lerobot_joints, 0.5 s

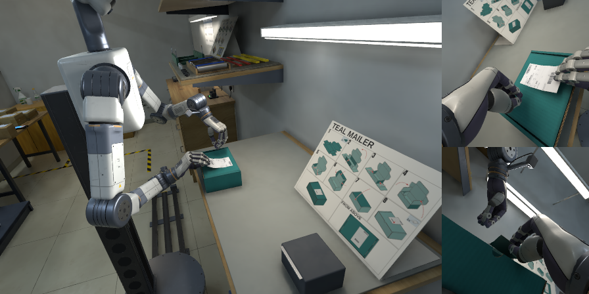R joints -13 22 -63 97 60 73 -66, 343 -46 1018, 95 0 -30, 30 6 95, 0, tips 16 40 123, 20 51 124, 5 49 124, -13 47 122, -27 49 109. L joints 21 30 -46 121 34 -74 18, 415 34 1038, -9 -7 -99, -74 67 2, 0, tips 14 -42 124, 21 -51 126, 4 -49 125, -12 -51 121, -27 -53 110. Torso joints 915. Base. Camera 223 -959 1540, 18 87 -45, 96 -26 -11
{"right_j1.pos": -13.4, "right_j2.pos": 22.5, "right_j3.pos": -62.8, "right_j4.pos": 97.0, "right_j5.pos": 59.6, "right_j6.pos": 73.0, "right_j7.pos": -65.6, "right_grip.pos": 0, "right_thumb_x.pos": 15.5, "right_thumb_y.pos": 39.6, "right_thumb_z.pos": 122.8, "right_index_x.pos": 20.0, "right_index_y.pos": 50.5, "right_index_z.pos": 124.5, "right_middle_x.pos": 5.4, "right_middle_y.pos": 48.9, "right_middle_z.pos": 124.4, "right_ring_x.pos": -12.6, "right_ring_y.pos": 47.0, "right_ring_z.pos": 121.6, "right_little_x.pos": -27.2, "right_little_y.pos": 49.1, "right_little_z.pos": 109.5, "left_j1.pos": 20.7, "left_j2.pos": 29.7, "left_j3.pos": -46.2, "left_j4.pos": 121.0, "left_j5.pos": 33.7, "left_j6.pos": -73.6, "left_j7.pos": 17.5, "left_grip.pos": 0, "left_thumb_x.pos": 14.4, "left_thumb_y.pos": -41.5, "left_thumb_z.pos": 123.8, "left_index_x.pos": 21.5, "left_index_y.pos": -50.9, "left_index_z.pos": 125.6, "left_middle_x.pos": 4.0, "left_middle_y.pos": -49.1, "left_middle_z.pos": 124.7, "left_ring_x.pos": -12.3, "left_ring_y.pos": -51.0, "left_ring_z.pos": 121.4, "left_little_x.pos": -27.4, "left_little_y.pos": -53.3, "left_little_z.pos": 109.5, "t1.pos": 914.7, "forward.pos": 0.0, "left.pos": 0.0, "turn_left.pos": 0.0}

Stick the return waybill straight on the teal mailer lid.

{"right_j1.pos": -13.3, "right_j2.pos": 22.8, "right_j3.pos": -62.8, "right_j4.pos": 97.1, "right_j5.pos": 59.6, "right_j6.pos": 72.9, "right_j7.pos": -65.1, "right_grip.pos": 0, "right_thumb_x.pos": 16.9, "right_thumb_y.pos": 53.9, "right_thumb_z.pos": 117.0, "right_index_x.pos": 19.7, "right_index_y.pos": 40.7, "right_index_z.pos": 120.2, "right_middle_x.pos": 5.2, "right_middle_y.pos": 42.1, "right_middle_z.pos": 120.7, "right_ring_x.pos": -12.6, "right_ring_y.pos": 47.6, "right_ring_z.pos": 121.5, "right_little_x.pos": -27.2, "right_little_y.pos": 49.9, "right_little_z.pos": 109.4, "left_j1.pos": 21.5, "left_j2.pos": 25.8, "left_j3.pos": -48.5, "left_j4.pos": 120.0, "left_j5.pos": 30.5, "left_j6.pos": -75.4, "left_j7.pos": 19.2, "left_grip.pos": 0, "left_thumb_x.pos": 15.1, "left_thumb_y.pos": -43.6, "left_thumb_z.pos": 123.1, "left_index_x.pos": 21.1, "left_index_y.pos": -49.4, "left_index_z.pos": 125.4, "left_middle_x.pos": 4.1, "left_middle_y.pos": -49.0, "left_middle_z.pos": 124.7, "left_ring_x.pos": -12.3, "left_ring_y.pos": -52.0, "left_ring_z.pos": 121.5, "left_little_x.pos": -27.4, "left_little_y.pos": -53.2, "left_little_z.pos": 109.5, "t1.pos": 914.7, "forward.pos": 0.0, "left.pos": 0.1, "turn_left.pos": 0.0}
